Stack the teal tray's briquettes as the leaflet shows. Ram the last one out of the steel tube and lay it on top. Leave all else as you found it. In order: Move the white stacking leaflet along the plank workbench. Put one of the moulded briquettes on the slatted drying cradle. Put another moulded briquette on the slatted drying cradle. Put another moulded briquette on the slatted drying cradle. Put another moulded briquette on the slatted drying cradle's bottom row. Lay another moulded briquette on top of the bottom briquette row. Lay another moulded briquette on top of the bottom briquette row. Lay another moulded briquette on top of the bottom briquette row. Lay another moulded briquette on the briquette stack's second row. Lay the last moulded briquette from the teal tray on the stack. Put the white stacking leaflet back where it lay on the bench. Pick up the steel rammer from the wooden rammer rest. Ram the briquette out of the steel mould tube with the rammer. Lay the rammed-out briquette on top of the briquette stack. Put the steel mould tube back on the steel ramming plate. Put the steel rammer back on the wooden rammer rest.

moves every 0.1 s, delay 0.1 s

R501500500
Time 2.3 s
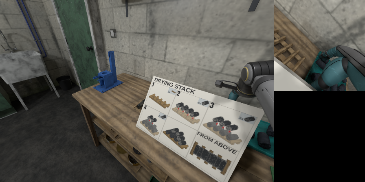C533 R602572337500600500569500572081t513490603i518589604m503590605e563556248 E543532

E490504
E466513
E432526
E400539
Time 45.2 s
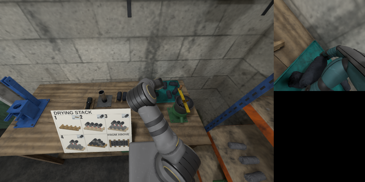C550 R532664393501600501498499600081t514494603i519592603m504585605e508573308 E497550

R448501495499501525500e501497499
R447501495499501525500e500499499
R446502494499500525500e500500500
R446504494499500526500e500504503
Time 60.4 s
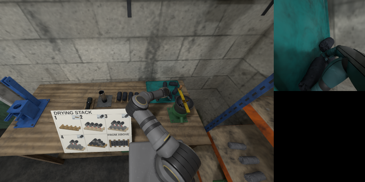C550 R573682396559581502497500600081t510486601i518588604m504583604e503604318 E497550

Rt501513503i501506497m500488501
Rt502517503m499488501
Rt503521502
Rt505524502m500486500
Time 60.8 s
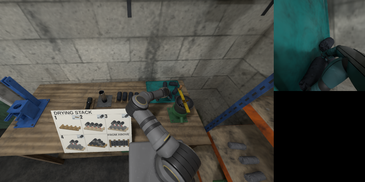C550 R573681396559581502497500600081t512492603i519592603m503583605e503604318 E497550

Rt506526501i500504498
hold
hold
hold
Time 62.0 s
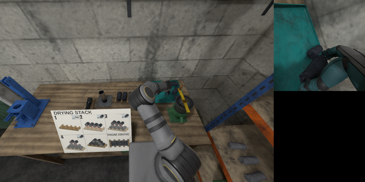C550 R563665395538592502497499600081t520500604i519597601m501589605e509580313 E497550

R436490495499501524500
R434494495499501524500
R433495495499500524500
R433496496499500524500e496490488
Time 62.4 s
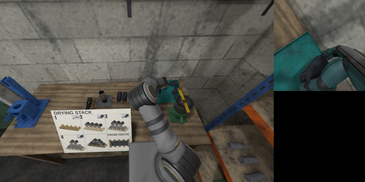C550 R542662394513599501498499600081t520500604i519597601m501589605e508573308 E497550

R433496496499500524500e496492490
R433496496499500524500e496494491
R433496495499500524500e497494493
R433496495499500524500
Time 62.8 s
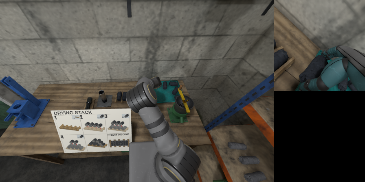C550 R519661393486599501498499600081t520500604i519597601m501589605e507571305 E497550

R433496495499500523500
R433497496499501523500
R433498496499501523500e493504498
R434501496500501522500e491508499
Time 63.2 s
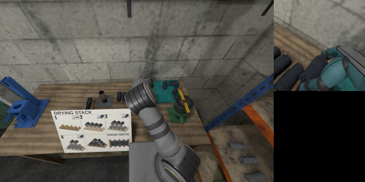C550 R497660392462592500499500600081t520500604i519597601m501589605e506571304 E497550

R441507495500500522500e490514503
R451513496500500521500e491519508
R468519498500500517500e492521510
R482520499500500512500e494520510
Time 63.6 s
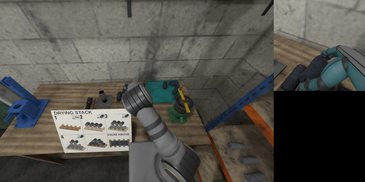C550 R477662390441581500500500600081t520500604i519597601m501589605e503576306 E497550

R492515500500500507500
hold
hold
hold
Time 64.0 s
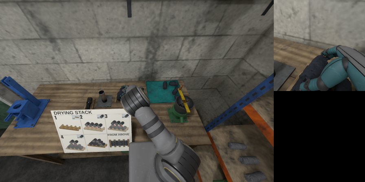C550 R473666390434576500500500600081t520500604i519597601m501589605e502579307 E497550

hold
R502504497
R502509494
R502512492
R501511493500501500500
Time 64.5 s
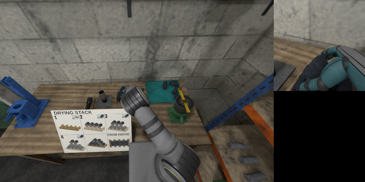C550 R474668389434575500500500600081t520500604i519597601m501589605e501580308 E497550

R501507495
hold
hold
hold
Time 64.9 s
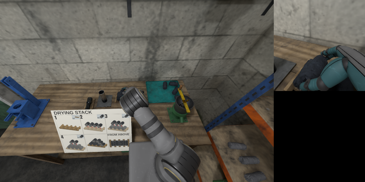C550 R474670388434575501500499600081t520500604i519597601m502589605e501581307 E497550

hold
Re508496505
R501502500499500500500e517492510
Re524489513
R501501500e528489514
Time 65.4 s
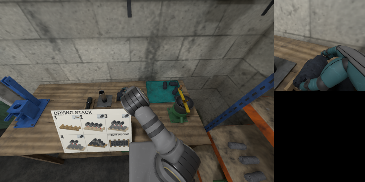C550 R474671388434575501500499600081t521500604i519597601m502589605e504579310 E497550

Re524492511
hold
hold
hold
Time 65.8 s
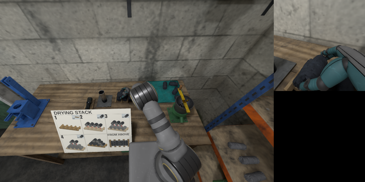C550 R474670388434575501500499600081t521500604i519597601m502589605e510576312 E497550

hold
Re504499503
Re514497507
Re524496511
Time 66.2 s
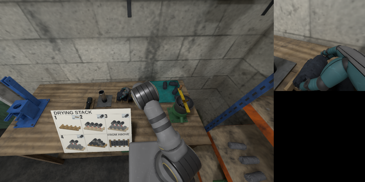C550 R474670388434575501500500600081t521500604i519597601m502589605e512576313 E497550

Re532496513
Re535498514
Re536500514
Re536502513
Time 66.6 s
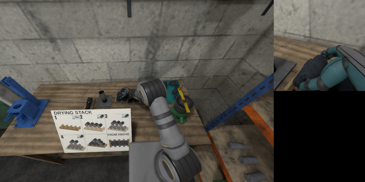C550 R474670388434575501501499600081t521500604i519597601m502589605e522575317 E497550

Rt498512500i500498501m501486501e532503511
R501501500t500503500i500499500m500497500
R500502500t500499500i500501500m500501500
Rt500499500i500502499m500502500
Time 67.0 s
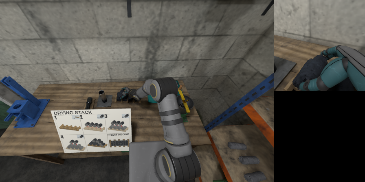C550 R474671388434575501500500600081t521498604i520597601m502590605e529576319 E497550

R501497500t500499500i499503498m500502499
R504485501499501498500t500498500i499503498m500502499
R510472502498503495500t498495499i499505496m500506496
R523465504496506490500t495490499i499509493m501511493
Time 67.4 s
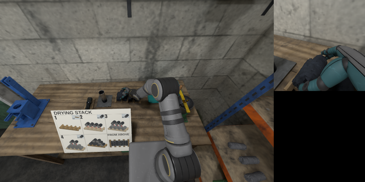C550 R474669388435576500501500600081t521496604i519598600m502592604e531573317 E497550

R538467506495509485500t494486496i499512490m501514490
R553477509494510483500t495487495i499510491
R563489511494510482500t497493496i500506494
R569499513494510483500t498498498m500501499
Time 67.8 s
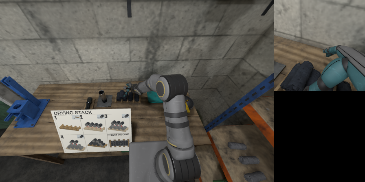C550 R487660390447585502511505599081t515482600i518608593m503606594e535565312 E497550

R572504514494510483500i500497501m500498501
R572505513494510483500i500495503m500496503
R572506513494510483500t501500500i500494504m500496503
R571506513494510482500i500495504m500495504
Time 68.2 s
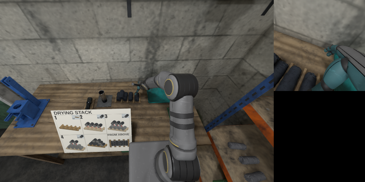C550 R510661394464593500523508597081t513481599i518606593m503604596e541564311 E497550

R572507513494510482500i500495504m500495504
R571507513495509483500i500495503m500495503
R571507513495510483500i500495503m500496502e510511509
R572507514495510483500e510514511
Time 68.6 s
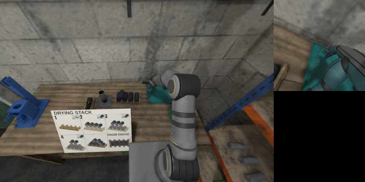C550 R533664398482598497535509593081t514482599i518600598m503599600e543567313 E497550

R571506514494510483500i500498502m500499501
R572507514494510483500
R571507513494510483500
R571508513495509483500t498500500i500499500
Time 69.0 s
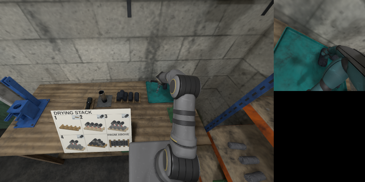C550 R557666402500600491546508588081t514482599i518597600m503597601e547573318 E497550

R570508513495509484500
R568510513496508484500
R562513512496508485500
R548516509497507487500
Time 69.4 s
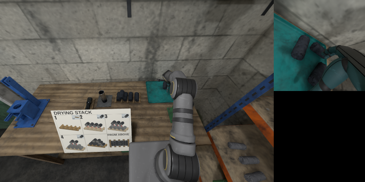C550 R580669405516597484556504583081t512482599i518596600m503597601e550583323 E497550

R532516506497505490500
R516511504
R507506502
hold
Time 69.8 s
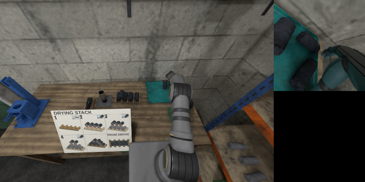C550 R590673407525595480561501579081t512482599i518596600m503597601e551591326 E497550

hold
hold
hold
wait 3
R499509499500501500500
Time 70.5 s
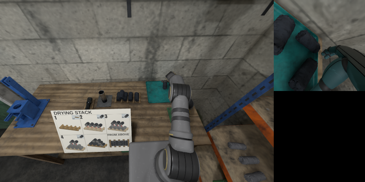C550 R591674407526594480561501579081t512482599i518596600m503597601e551592326 E497550

R499518499501502500500
R499523499501503500500
R499521499
R499514499
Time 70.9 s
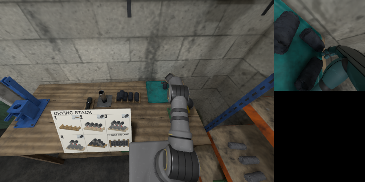C550 R590680407525595480563500578081t512482599i518596600m503597601e550596327 E497550

hold
hold
hold
hold
Rt497500500i500490504m500488503
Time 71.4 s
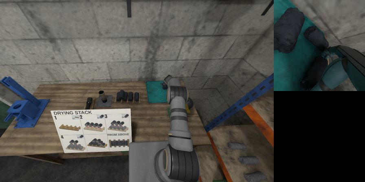C550 R590681407525595480563500578081t512482599i518596600m503597601e550597327 E497550

Rt498509504i500485505m500486503
Rt499510504i500485504m500486502
Rt501511504i500485503m500487502
Rt500508502i500485501m500489501
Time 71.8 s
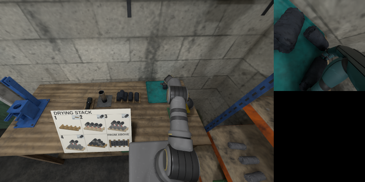C550 R590681407525595480563500578081t511487602i518583604m503583604e550597327 E497550

Ri500485501m500488501
Rt499511503i500485501m500487501
Rt500516503i500485501m501487500
Rt500517503
hold
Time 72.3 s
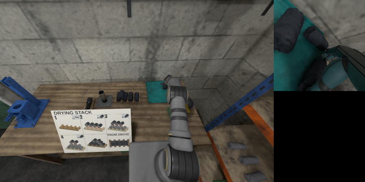C550 R590681407525595480563499578080t512488602i518581605m504581605e550597328 E497550

hold
R500488500500500501500
R497475500501498503500
R490460498503495508500
R480454495504492513500
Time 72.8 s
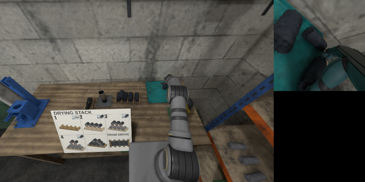C550 R589677407524595481562500578080t513490603i518582604m504582605e550591326 E497550

R465457492505490517500e512448476
R452465490506489519500e510453475
R441477489506488519500e505461477
R435486488506489518500e500469480
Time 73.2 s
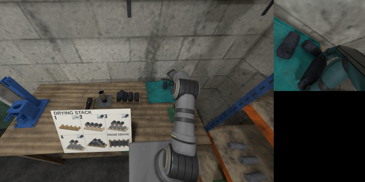C550 R578664405508599488553505585080t513490603i519582604m504582605e553575318 E497550

R432493487506489517500e498476484
R431495487505490517500
R431496487505489517500
R431496487505489518500
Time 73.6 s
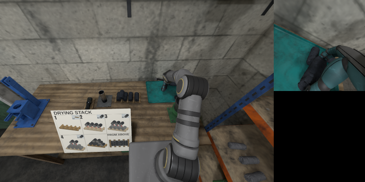C550 R556662401491599495541508591080t513490603i518582604m504582605e552568314 E497550

R431497487506489518500
R431497487506490517500
R431497487506490517500
R431497487505490517500
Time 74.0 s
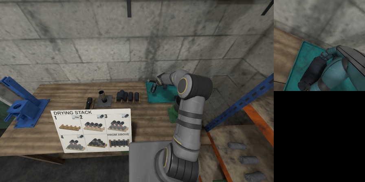C550 R533661398473596500529508595080t513490603i518582604m504582605e550565311 E497550

R432497487505490517500
R432497488505490517500
R432498488505490517500
R433500488505490516500
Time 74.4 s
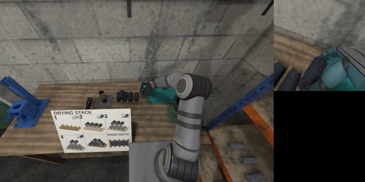C550 R510660394456590501516506598080t513490603i518582604m504582605e549566312 E497550

R438506489506490516500
R446513490506490516500
R462519493504492514500e503525518
R477520496503494510500e505525516
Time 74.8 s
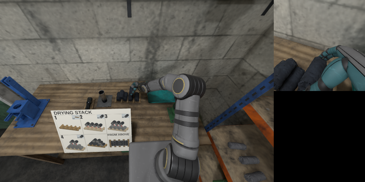C550 R490662391441581501504502600080t513490603i518582604m504582605e549572317 E497550

R489515498e503517511
R496509499501498503500e502510506
Re501503502
hold
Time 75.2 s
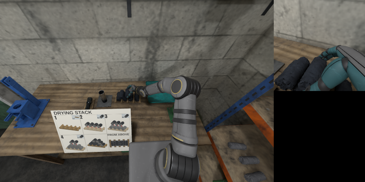C550 R486666390436576500500500600080t513490603i518582604m504582605e549576320 E497550

hold
hold
R501504499
R501508499
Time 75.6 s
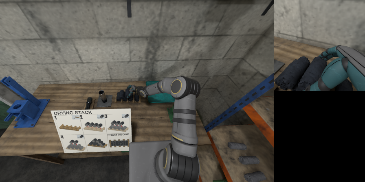C550 R486667390435576500500500600080t513490603i518582604m504582605e549576320 E497550

R501511499
R501510500
hold
R501503500
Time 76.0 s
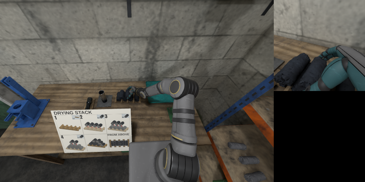C550 R486670390435576500500500600080t513490603i519583604m504582605e549578321 E497550

hold
hold
R500502500t499507501i500491501m500493500
Rt499500500i500499500m500499500
Rt499499500i500501500m500501500
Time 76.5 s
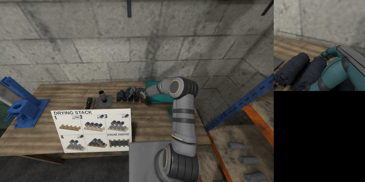C550 R486670390435576500500500600081t514490603i519583604m504583605e549578321 E497550

R500500500500501500500t499498499i500501500m500501500
R501490500500502500500t499498499i500501500m500502500
R504480501501505500500i500502500m500502500
R511472502501511501500t499495498i499509498m500508499
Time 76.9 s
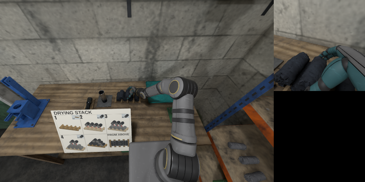C550 R486669390435576501501500600081t513487602i519586604m504585605e548576320 E497550

R518471504502517502500i499509497m499509498
R528475508503522502500t500498499
R537481512503524502500
R547490515503525502500m500501499
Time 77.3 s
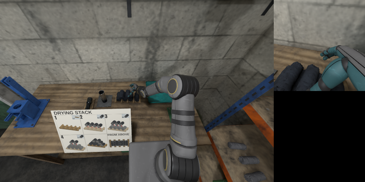C550 R492661392435575515520498598081t513483600i518594601m504594603e542567314 E497550

R553497517503525503500t500501500
R556503518503526503500i500499500
R557505519503526502500
R556507518503526502500
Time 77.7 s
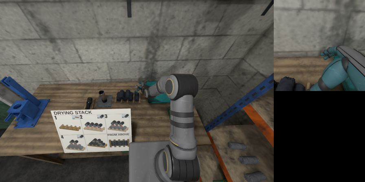C550 R509660398440572535546496589081t513484600i518594601m504594603e540566313 E497550

R556506518503525502500
R556507518503525502500
R557507519503525502500
R556507519503526502500
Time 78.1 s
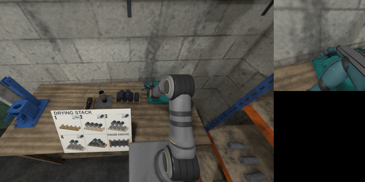C550 R527662404450569552569495572081t513485600i518594601m504594603e540569315 E497550

R555507519503526502500
R555506519503526502500
R555506519503526502500
R555506519503526502500
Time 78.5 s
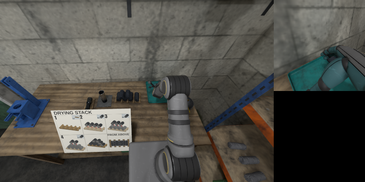C550 R546664411466566567587495550081t513484600i518594601m504594603e539574319 E497550

R555506519503525502500
R554506520503525502500
R555507520503525502500
R557508521503525502500
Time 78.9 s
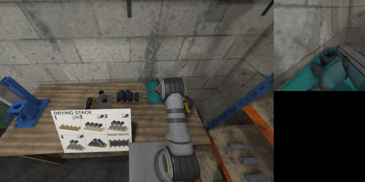C550 R564666417484563576597496523081t513484600i518594601m504594603e538582323 E497550

R558508521503524502500
R556510521503524502500
R550512519503523502500
R537515513503519502500
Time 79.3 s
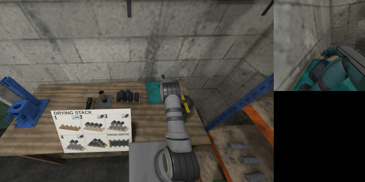C550 R583668424504560580600498496081t513484600i518594601m504594603e543594328 E497550

R524515508502514502500
R513511504501509501500
hold
hold
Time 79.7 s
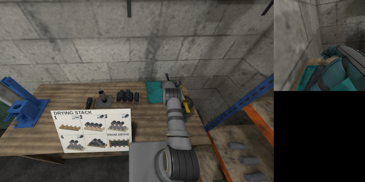C550 R591673426516559579598500481081t513484600i518594601m504594603e546604329 E497550

hold
hold
R500509500
R500519501
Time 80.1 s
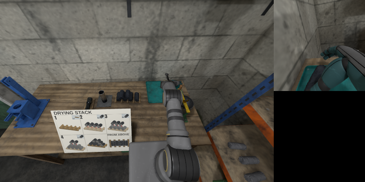C550 R591673427516559579598500480081t513484600i518594601m504594603e546605329 E497550

R500524501
R500523502
R499515501
hold
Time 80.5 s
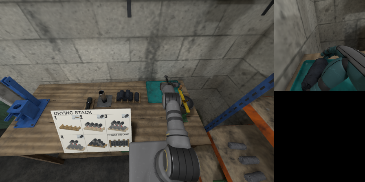C550 R591680427517559579598499480081t513485600i518594601m505595602e547612329 E497550

hold
Rm498500500
hold
Rm497499500
Rt500504503i500487504m498499503
